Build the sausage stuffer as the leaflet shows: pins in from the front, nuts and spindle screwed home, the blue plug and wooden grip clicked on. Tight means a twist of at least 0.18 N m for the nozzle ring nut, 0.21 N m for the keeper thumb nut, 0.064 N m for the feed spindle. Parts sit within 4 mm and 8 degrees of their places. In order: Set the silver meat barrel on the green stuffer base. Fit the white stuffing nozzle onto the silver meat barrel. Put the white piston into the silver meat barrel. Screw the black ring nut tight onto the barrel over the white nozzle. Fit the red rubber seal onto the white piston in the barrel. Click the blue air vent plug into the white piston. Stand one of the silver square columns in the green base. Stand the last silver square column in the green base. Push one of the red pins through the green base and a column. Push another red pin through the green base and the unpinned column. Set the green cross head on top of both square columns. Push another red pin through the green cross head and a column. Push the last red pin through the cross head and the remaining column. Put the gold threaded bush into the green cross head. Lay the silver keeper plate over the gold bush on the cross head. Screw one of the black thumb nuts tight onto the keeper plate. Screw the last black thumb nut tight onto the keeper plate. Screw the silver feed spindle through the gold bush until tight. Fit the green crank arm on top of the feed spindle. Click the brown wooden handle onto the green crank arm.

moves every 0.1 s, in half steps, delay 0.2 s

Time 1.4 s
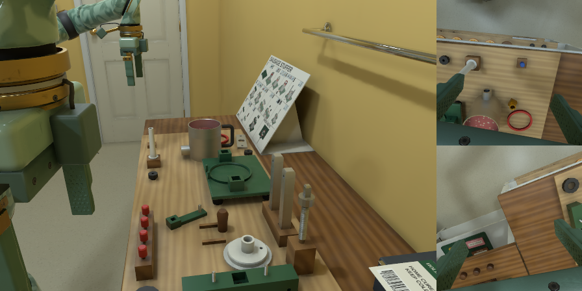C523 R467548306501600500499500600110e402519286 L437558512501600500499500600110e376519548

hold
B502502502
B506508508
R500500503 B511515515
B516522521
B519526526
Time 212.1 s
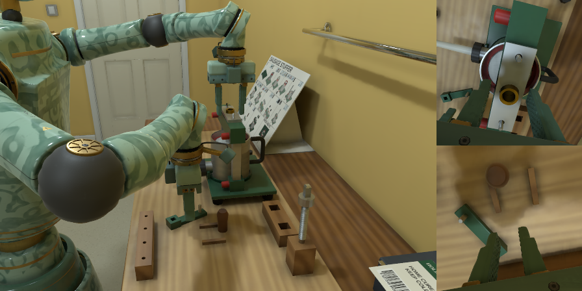C523 R485607404501600501516501401025e462548335 L508568457499600499599501515046e457521509

L500464503500496500500
L502450510500492500500
L510452529500480500497
L519466556500462500500
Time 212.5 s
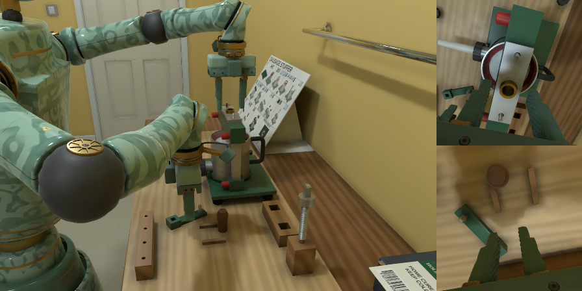C523 R485607404501600501516501401025e462548335 L509561458499600499598501518046e457517508

L527486578500448500500
L528508587501442498500
L527532584503444500500
L526552575500450500500
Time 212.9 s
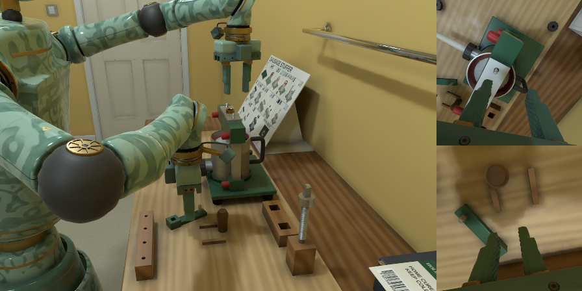C523 R485607404501600501516501401025e462548335 L514558473500600499586500551043e455514514

L523574567500454500500e500532531
L519592562501460498500e502540530
L519602556501462498500e501550524
L517606555501462498500
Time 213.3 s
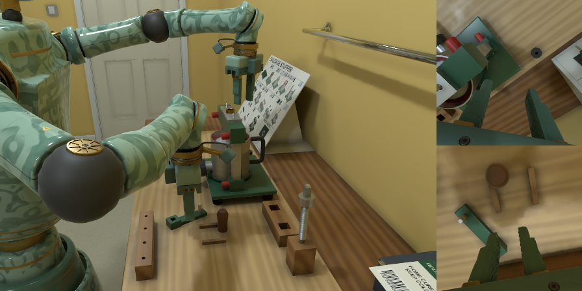C523 R485607404501600501516501401025e462548335 L520573488500600499563501578043e455521521

L515600548501468498500
L513594544501472498500
L510578532501478498500
L506562518498486499500
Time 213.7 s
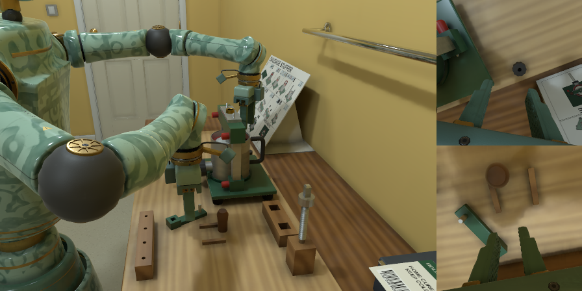C523 R485607404501600501516501401025e462548335 L524595499500600500541500591043e456533523

L502542507
L500524500501500498500
L498512499
hold
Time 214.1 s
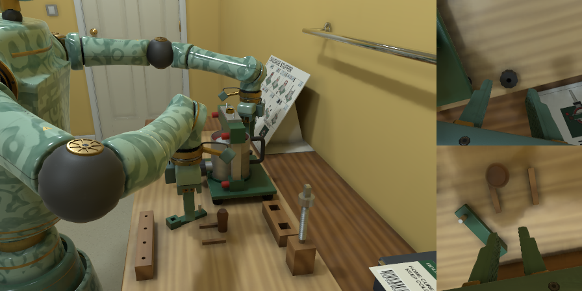C523 R485607404501600501516501401025e462548335 L525605502500600499535501594043e456539522

R499500502
L500498500
hold
hold
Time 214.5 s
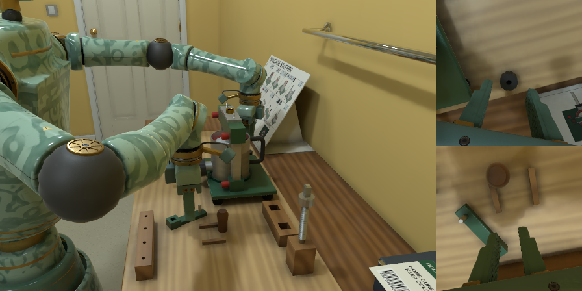C523 R485607404501600501516501401025e462548335 L525606502501600500536500593043e456540522

L501518498
L503536497
L501540498
L500534500500500497500
L498524499
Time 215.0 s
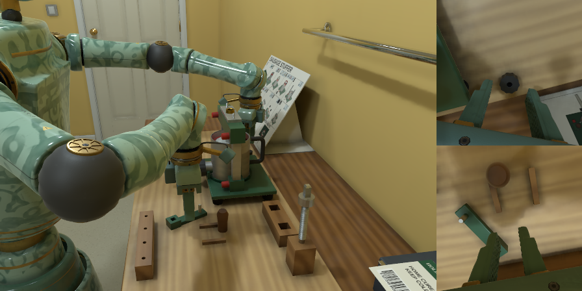C523 R485607404501600501516501401025e462548335 L526612501500600500536500593043e456544519

L499514502
L500506500
hold
hold
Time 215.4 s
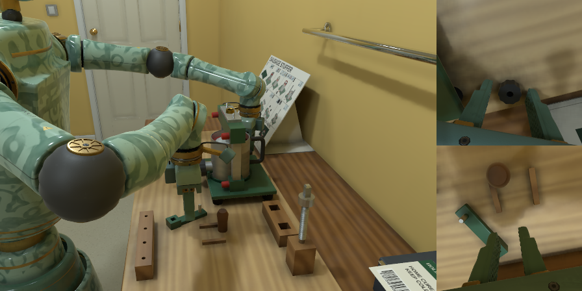C523 R485607404501600501516501401025e462548335 L526616501502600500536500593043e456546519

L497500500500500500460
L497500500500500500460
L499498502500500500460
L500498500
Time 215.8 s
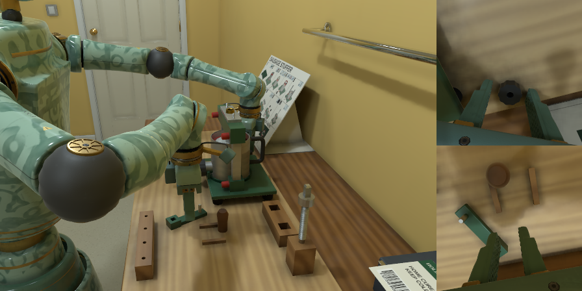C523 R485607404501600501516501401025e462548335 L526617501502600500536500593028e456546519

L498496499
L498488499
L499476502
L500470500e502478504
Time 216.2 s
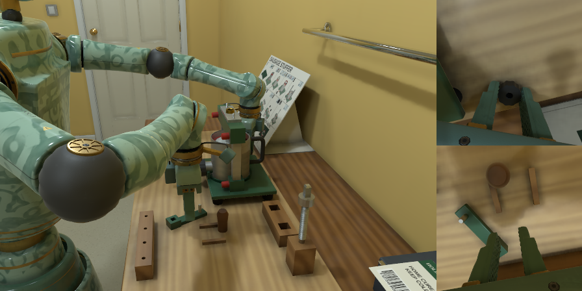C523 R485607404501600501516501401025e462548335 L526616501502600500536500593027e456545520

L500468500
L498476499
L498484499
hold
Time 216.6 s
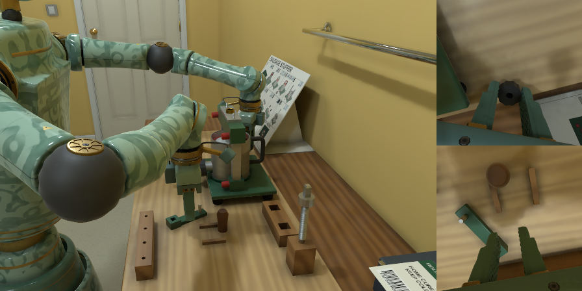C523 R485607404501600501516501401025e462548335 L526610501502600500536500593027e456541521

hold
hold
L495482496500494500500
L493460489500490500500
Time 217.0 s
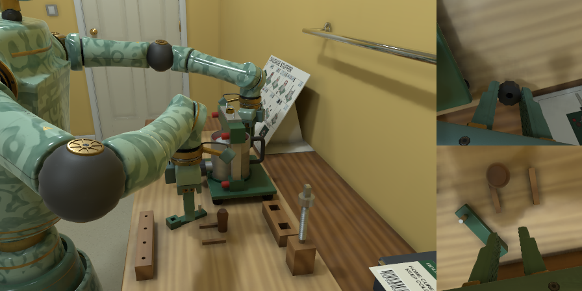C523 R485607404501600501516501401025e462548335 L526609501502600500536500593027e456541521

L488430480500482500500
L484408472499476502500
L481394469499472502500
L481392466502472501500e495428496
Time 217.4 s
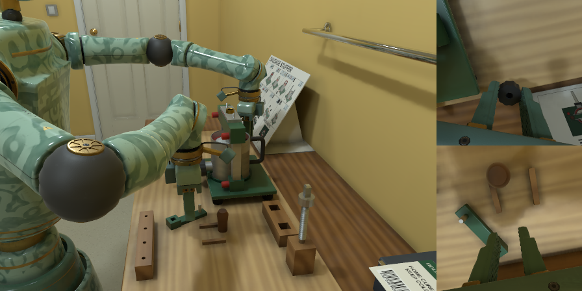C523 R485607404501600501516501401025e462548335 L524598498502600500526500597027e455532524

L481388466502472501500e493424489
L481390466499472502500e491430485
L481396464499468502500
L477408461499466502500
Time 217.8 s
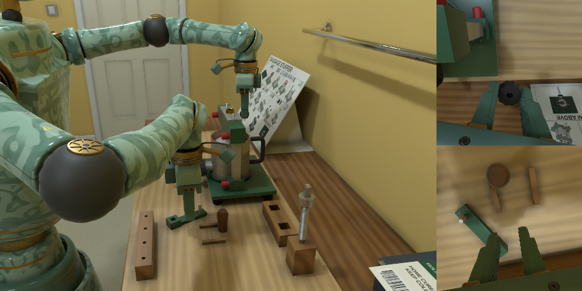C523 R485607404500600501516501401025e462548335 L520578492502600500507500600027e454521524

L474426456500460500500
L473444450502456501500
L470468445499452502500e496474479
L468486441500448500500e500488484
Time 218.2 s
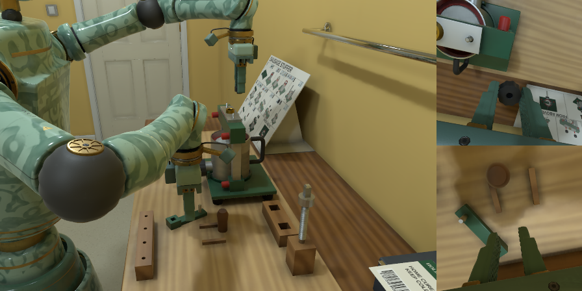C523 R485607404501600501516501401025e462548335 L515557482502600500477500597027e451505518

L470502448500452500500e500496490
L476512457500462500500
L486520473499476502500
L493524487500488500500
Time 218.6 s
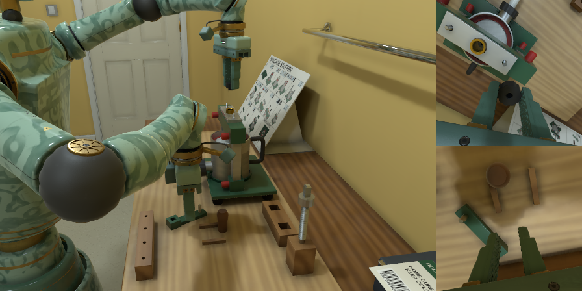C523 R485607404501600501516501401025e462548335 L508555471501600501444500583027e451504516

L495522496498496499500
L497514500
L499506502
hold
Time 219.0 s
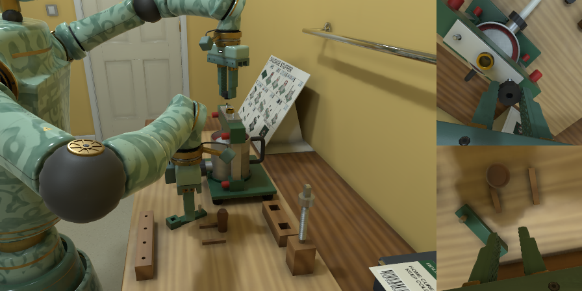C523 R485607404501600501516501401025e462548335 L507560468501600500437501578027e451505516

hold
hold
L497502500500500500504
L497504500
L498506499
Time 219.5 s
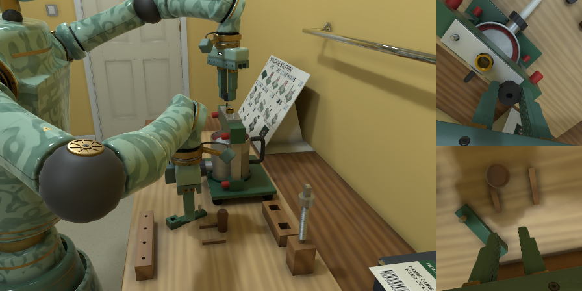C523 R485607404501600501516501401025e462548335 L507561468501600500437501578027e452505516

L498508499
L498508499
L497508500
L497510500
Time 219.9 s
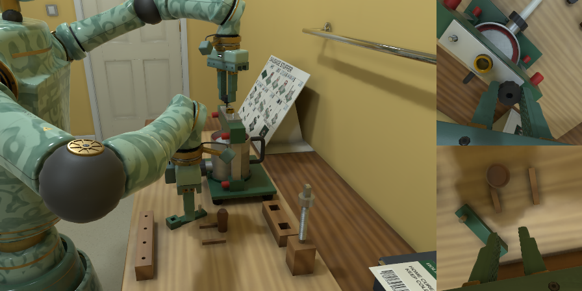C523 R485607404501600501516501401025e462548335 L507562468501600500437501578027e452506516

L500508500
L500504500
hold
hold
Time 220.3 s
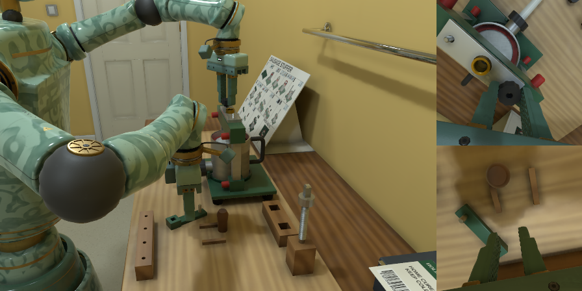C523 R485607404501600501516501401025e462548335 L507564468501600500437500578027e452507517

L498500499500516500492
L498500499500538500500
L498500499500568500500
L498500499500592500500
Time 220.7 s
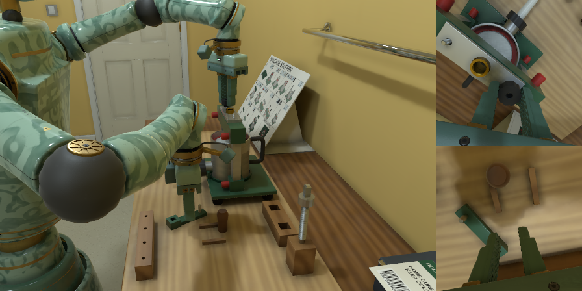C523 R485607404501600501516501401025e462548335 L507564468501600500448500586027e452508517

L498500499500604500500
L498500499500608500500
L498500499500608500500
L498500499502608501500
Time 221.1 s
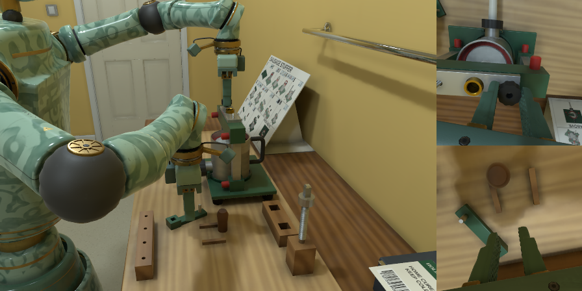C523 R485607404501600501516501401025e462548335 L507564468501600500520500598027e454515519

L498500499502606501500
L498500499500608500500
L498500499500608500500
L498500499501608498500
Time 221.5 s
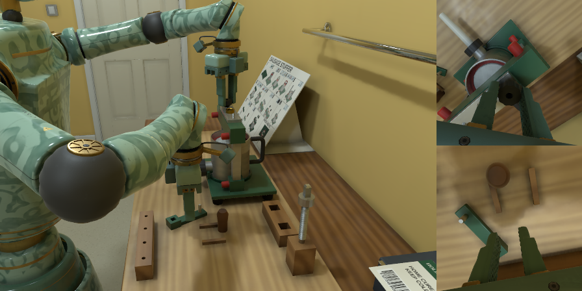C523 R485607404501600501516501401025e462548335 L506564468501600500585499552027e456522519

L498500499501608498500
L497500500500608500500
L498500499500608500500
L498500499501608498500
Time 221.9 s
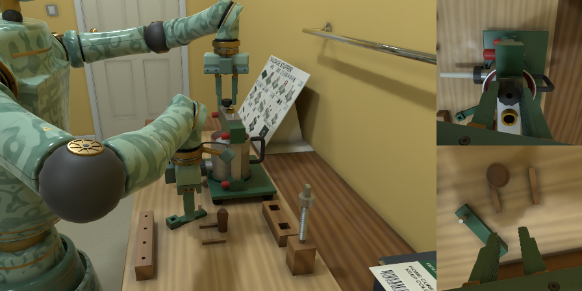C523 R485607404501600501516501401025e462548335 L506564468501600499597499474027e457529519

L497500500501608498500
L499500502501606498500e501516496
L500500500500608500500e500500500
L498500499500608500500e499496502
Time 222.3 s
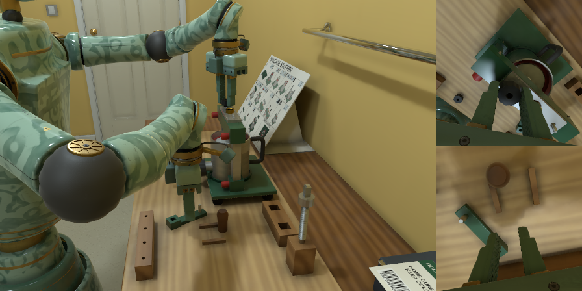C523 R485607404501600501516501401025e462548335 L506564468502600499547499412027e457534517

L499498502501608498500e500504500
L499498502501608498500e500504500
L498498499500608500500e500498500
L500498500500608500500e500498500
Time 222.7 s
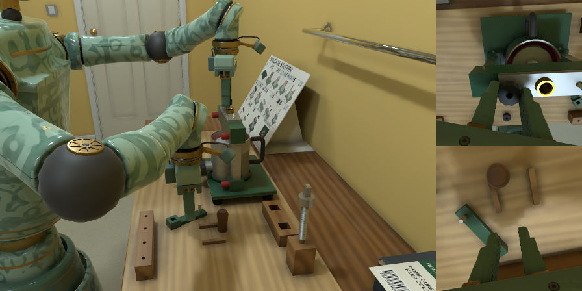C523 R485607404501600501516501401025e462548335 L506564468501600499468499405027e457534517

L500498500500608500500e500500500
L500498500500608500500
L498498499498606499500
L498498499498600499500
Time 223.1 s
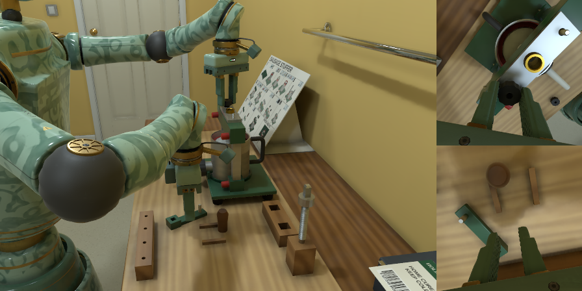C523 R485607404501600501516501401025e462548335 L506564468500600499409500458027e457535517

L500498500501578498500
L500498500501552498500
L498498499500526500500
hold
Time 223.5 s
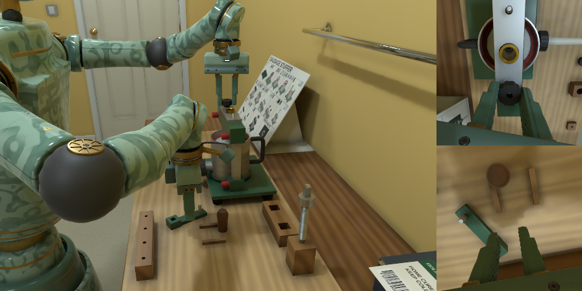C523 R485607404501600501516501401025e462548335 L506564468501600499401501516027e458539515

hold
L500498500500500500510
L500498500500500500508
hold
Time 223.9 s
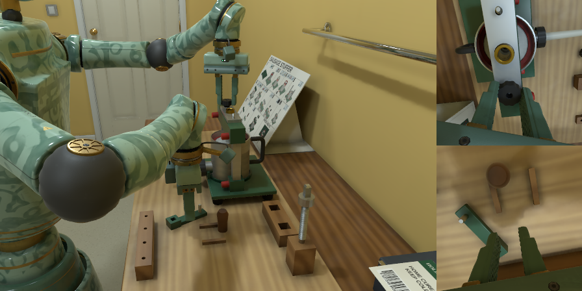C523 R485607404501600501516501401025e462548335 L506564468500600499402500519032e458539514

L497500500
L497500500500496500500
L497500500500482500500
L500498500500460500500
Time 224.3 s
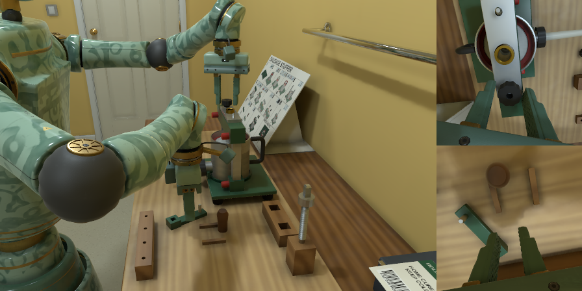C523 R485607404501600501516501401025e462548335 L506565468500600499402500518035e458539514

L500498500500430500500
L499498502500404500500
L497498500498392499500
L497498500498390499500
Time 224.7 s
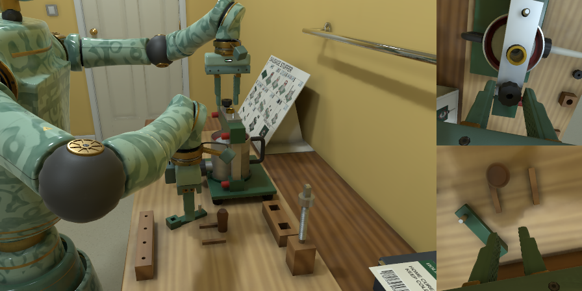C523 R485607404501600501516501401025e462548335 L506565468500600499405500469035e457535516

L498498499500390500500
L498498499500388500500
L500500500498388499500
L499500502498388499500
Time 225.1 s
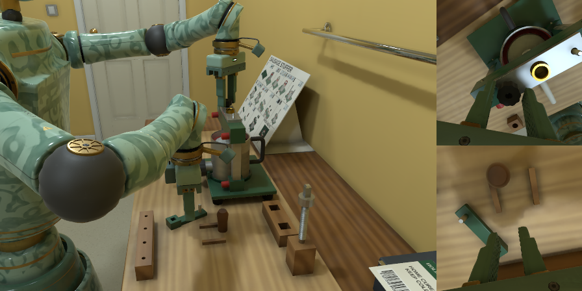C523 R485607404501600501516501401025e462548335 L506565468501600499460500408035e456527519

L497498500500388500500
L498496499500388500500
L498498499498388499500
L498498499498388499500
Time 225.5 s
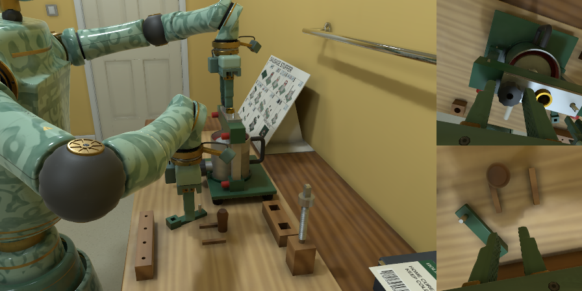C523 R485607404501600501516501401025e462548335 L506565468502600500542499409035e455520520

L500498500499388502500
L500498500499388502500
L498500499500388500500
L498498499500386500500
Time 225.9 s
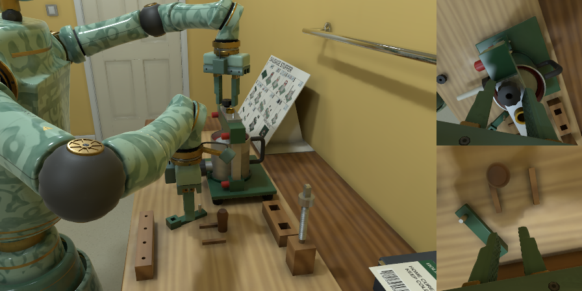C523 R485607404501600501516501401025e462548335 L507565468502600500596498471035e454513519

L499498502498388499500
L499498502498390499500
L499498502500388500500
L500498500500388500500e497484487
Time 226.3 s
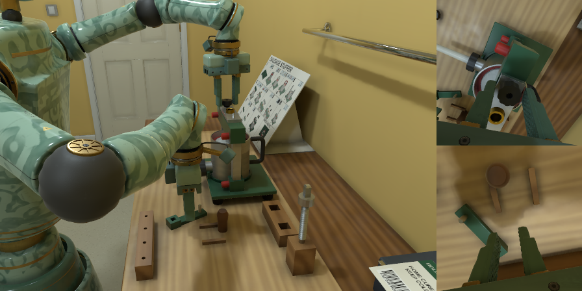C523 R485607404501600501516501401025e462548335 L507565468502600500585498553035e452506517

L500498500500390500500e499496494
L499500502497394500500e502502501
L499498502498418499500
L497498500500446500500e502502501
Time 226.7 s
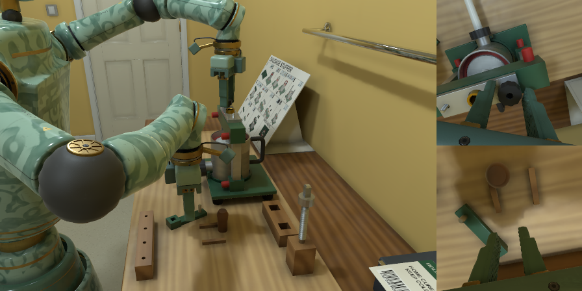C523 R485607404500600501516501401025e462548335 L507565468501600500518500598035e451504515

L498498499500472500500
hold
hold
hold
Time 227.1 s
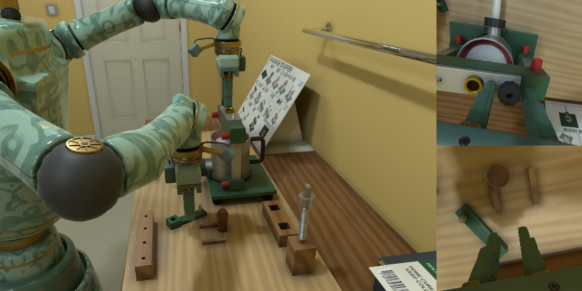C523 R485607404501600501516501401025e462548336 L507565468501600500492500600035e451504515

hold
hold
L497498500
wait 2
L500496500500500500492
L498496499498500499500
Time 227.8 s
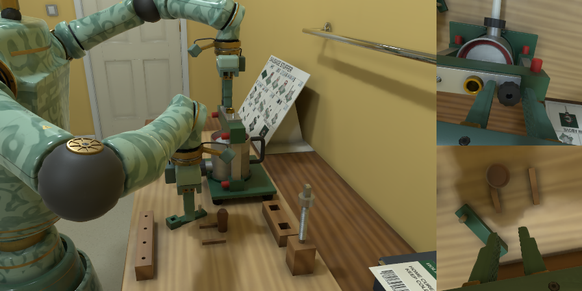C523 R485607404501600501516501401025e462548335 L507565468501600500493500600035e451504516

L497496500498500499492
hold
L498498499500500500492
L498498499500504500500
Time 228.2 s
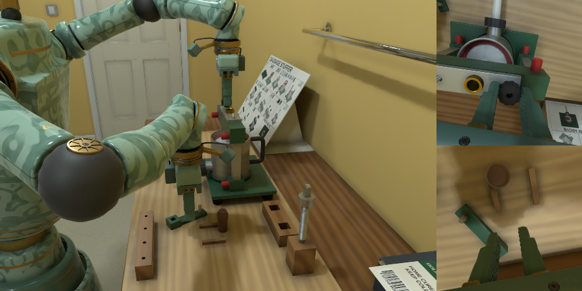C523 R485607404501600501516501401025e462548335 L507564468501600500493501600026e451504516

L497498500500518500500
L497498500500538500500
L498498499500568500500
L498498499500594500500
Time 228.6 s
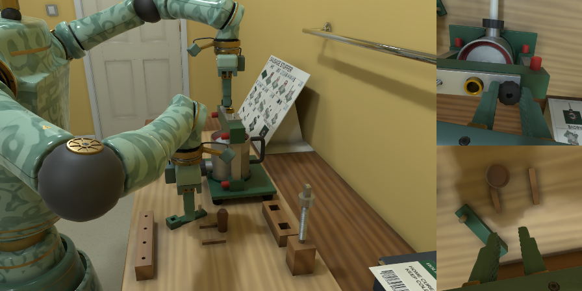C523 R485607404501600501516501401025e462548335 L507564468502600500507500600026e452505517

L499498502500606500500
L499498502500608500500
L498498499500610500500
L498498499501612498500
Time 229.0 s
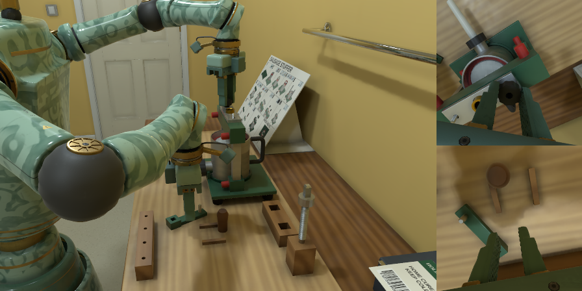C523 R485607404501600501516501401025e462548335 L507564468501600499573500568026e453513519

L498496499501612498500
L497496500503612500500
L497496500500608500500
L498498499500610500500
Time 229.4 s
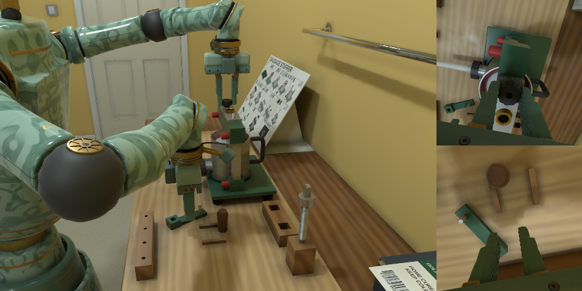C523 R485607404501600501516501401025e462548335 L507564468501600499600499501026e455518520

L498496499501610498500
L498496499501610498500
L498498499500610500500
L497498500500612500500
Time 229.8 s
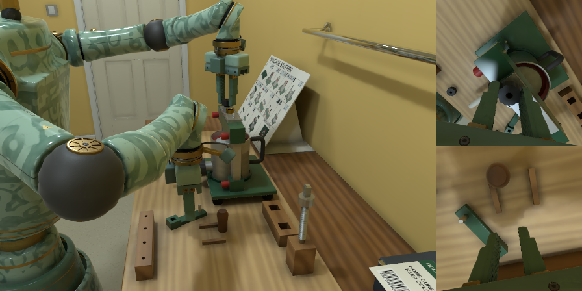C523 R485607404501600501516501401025e462548335 L506564468501600499560499420026e456527519

L497496500500610500500
L498496499500610500500e503522493
L498496499500612500500e501508498
L498496499500608500500e499498502
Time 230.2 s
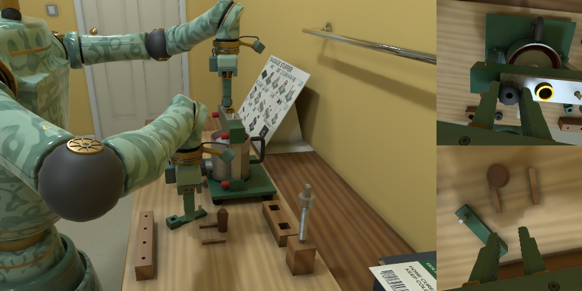C523 R485607404501600501516501401025e462548335 L506564468501600499480500402026e457534517

L498496499500608500500e497494503
L498496499500610500500
L497496500500610500500
L497496500500604500500
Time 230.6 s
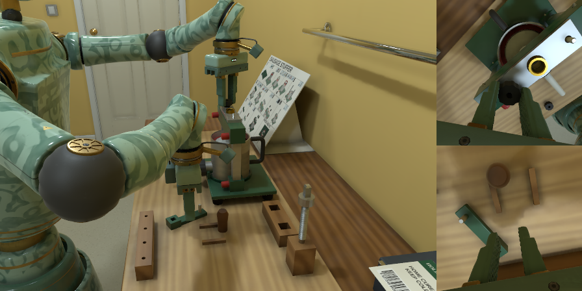C523 R485607404501600501516501401025e462548335 L506564468501600500415500448026e457534517

L498496499500580500500
L498496499500552500500
L498496499500526500500
hold
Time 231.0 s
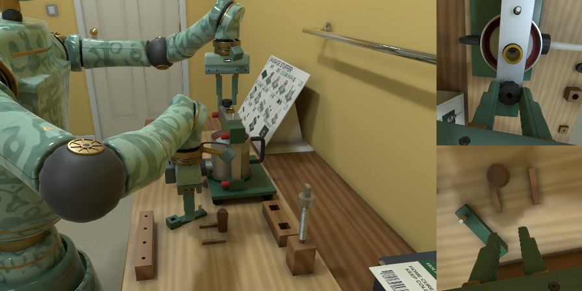C523 R485607404501600501516501401025e462548335 L506564468501600500400501503026e458538515

hold
hold
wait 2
L497494500
hold
